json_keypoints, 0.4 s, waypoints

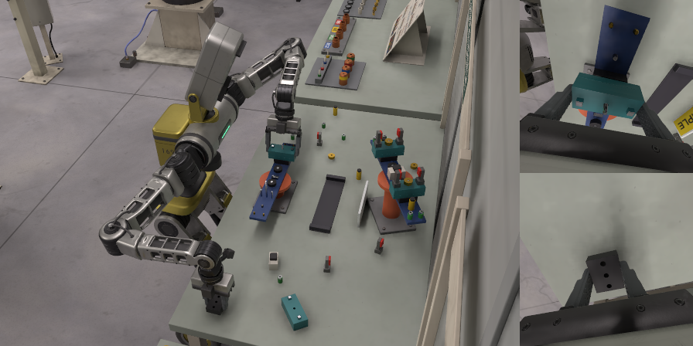R 257 -524 884, 0 0 -100, 100 -3 0, 43. L 283 95 980, 1 -29 -96, 100 0 1, 96. Base. Camera 743 -1414 2206, -26 72 -64, 95 30 -5
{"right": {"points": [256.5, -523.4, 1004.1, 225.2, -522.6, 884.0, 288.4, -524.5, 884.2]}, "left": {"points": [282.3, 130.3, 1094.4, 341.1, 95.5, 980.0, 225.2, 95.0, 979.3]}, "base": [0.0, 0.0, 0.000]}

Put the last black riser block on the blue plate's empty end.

{"right": {"points": [261.0, -456.5, 1088.7, 235.6, -448.0, 968.7, 286.2, -464.7, 968.6]}, "left": {"points": [281.3, 131.0, 1094.8, 347.1, 96.2, 980.4, 217.1, 95.6, 979.6]}}
